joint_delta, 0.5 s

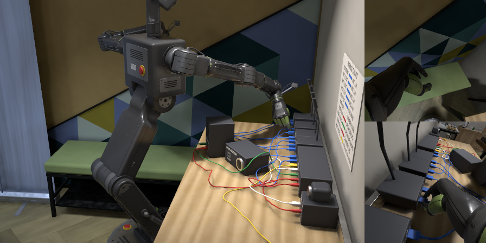R joints 74 8 -107 27 -114 97 -7, 591 -310 48, 29 -34 -89, -76 -65 0, 0, tips 12 38 123, 15 62 126, 6 45 62, -10 43 56, -22 42 51. L joints 125 97 -112 127 -109 75 -82, 413 391 292, 29 -47 -83, -60 -77 22, 10, tips 15 -29 124, 15 -64 126, 6 -44 74, -10 -41 66, -21 -39 60. Torso joints 464. Base. Camera -899 -1624 794, 51 78 -35, 84 -55 0

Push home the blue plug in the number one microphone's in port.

R494476499434496485470499t509539476i511455472m500500501r500500500l500500500 L500498500500500500502499t500500500i500500500m499500500r500500500l500500500 B500500500
